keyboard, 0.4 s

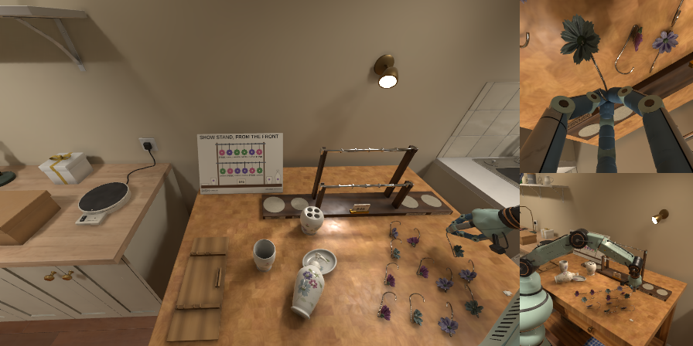R 696 582 417, -18 90 40, -52 -43 74, 0, tips 0 -7 146, 9 4 147, -6 4 146. Base. Camera 684, 0 61 79, 100 0 0

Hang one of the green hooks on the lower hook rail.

> a49 r36 w4 k2 e3 l15
